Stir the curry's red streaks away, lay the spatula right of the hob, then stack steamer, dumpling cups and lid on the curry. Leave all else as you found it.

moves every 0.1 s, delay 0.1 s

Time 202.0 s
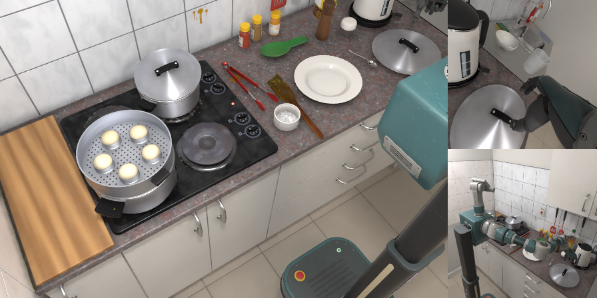C555 R683735560500600500580500560067t515505625i524587625m507588625r490540566l478539559e706666473

R499509496t500504500i500495500m500495500
R499521494t500510500m500490500
R498531493500501500500i500495500m500495500
R497535492t500504500i500495500m500495500
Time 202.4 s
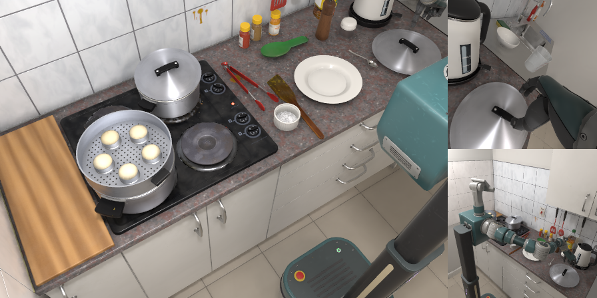C555 R683743559500600500580500560053t515513625i524582625m507580625r490540566l478539559e705669474

R497530493500501500500t500498500i500499500m499500500
R498521494t500503500i499498500m500497500r500500499
R498510495t500501500i500498500m500499500r499500500
R499503497t500502500i500498500
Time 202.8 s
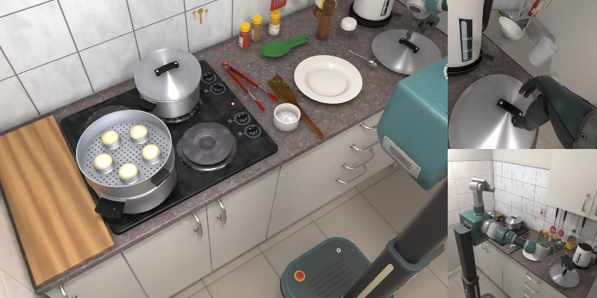C555 R682753557500600500581500559049t515515625i524579625m506578625r490540566l478539559e703672474

Rt501507499i500495500m500496500r500500499l501500499
Rt500502500i500499500m500499500r501500500l501500500
Rt500499500m500501500
Rr500500501l500500501
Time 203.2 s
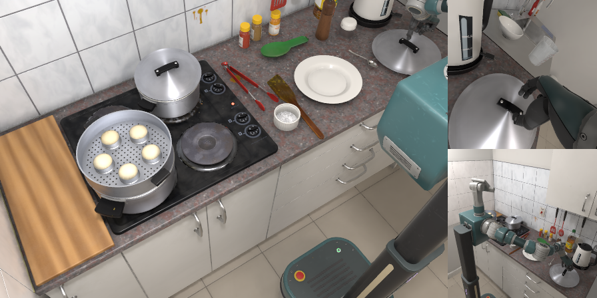C555 R682753557500600500581500559044t515518624i524577625m506577625r491540566l479539559e703672474

R500498499m500501500
R501498499
hold
hold
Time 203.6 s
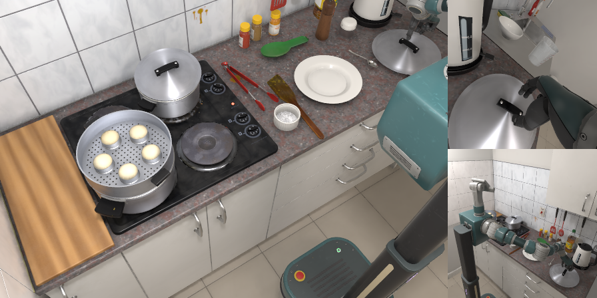C555 R682753557500600500581500559047t515516624i524577625m507578625r490540566l479539560e703672474

hold
R499507498
R499516498
R499521498
